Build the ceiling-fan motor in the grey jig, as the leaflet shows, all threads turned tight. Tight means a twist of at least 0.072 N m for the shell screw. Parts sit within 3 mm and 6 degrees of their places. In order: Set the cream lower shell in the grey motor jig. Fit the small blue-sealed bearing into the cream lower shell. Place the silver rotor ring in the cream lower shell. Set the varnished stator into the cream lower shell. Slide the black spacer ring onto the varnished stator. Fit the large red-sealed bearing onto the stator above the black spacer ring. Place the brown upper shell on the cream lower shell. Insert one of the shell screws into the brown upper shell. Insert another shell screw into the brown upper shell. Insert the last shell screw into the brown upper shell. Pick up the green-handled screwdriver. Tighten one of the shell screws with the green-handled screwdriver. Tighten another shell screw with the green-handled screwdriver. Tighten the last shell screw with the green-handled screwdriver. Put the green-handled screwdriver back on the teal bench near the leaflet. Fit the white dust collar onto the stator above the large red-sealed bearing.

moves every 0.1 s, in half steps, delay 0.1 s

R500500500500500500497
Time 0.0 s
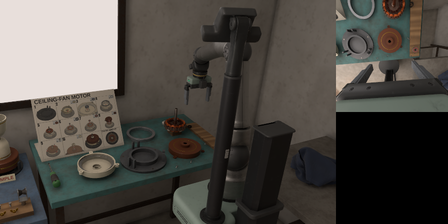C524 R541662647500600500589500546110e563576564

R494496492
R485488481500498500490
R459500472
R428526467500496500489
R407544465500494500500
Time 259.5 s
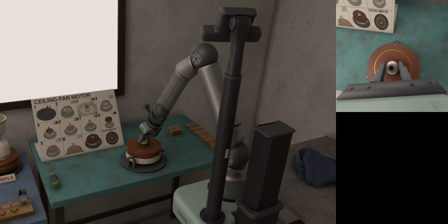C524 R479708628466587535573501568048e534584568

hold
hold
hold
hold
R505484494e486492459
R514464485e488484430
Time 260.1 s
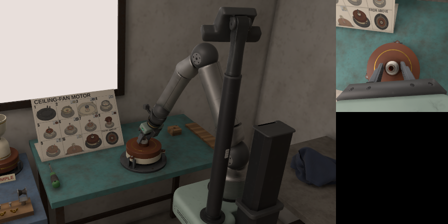C524 R479708628466587535573501568048e534584569

R518442473e514474422
R529432472e540470424
R535428466e561470431
R537432462e581472444
R536450468e579478467
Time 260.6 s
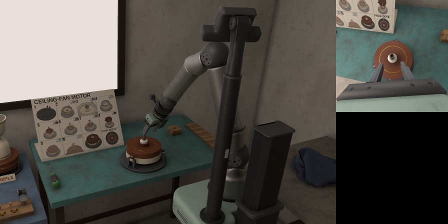C524 R486691620466587535573501568048e541577549

R528468473e569486487
R523476477e569490501
R524480478
R519490485
R510500490
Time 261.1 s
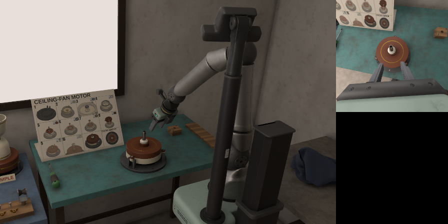C524 R493683613466587535573501568048e563573546

R504502495
hold
hold
hold
hold
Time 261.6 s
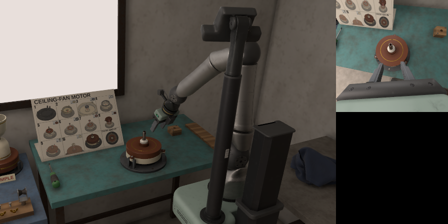C524 R494683612466587535573501568048e566573547

hold
hold
hold
hold
hold
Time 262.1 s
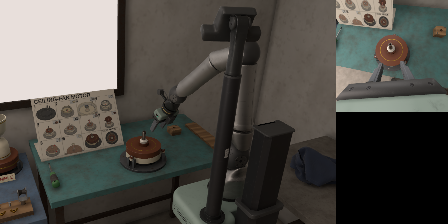C524 R494683612466587535573501568048e566573547

done
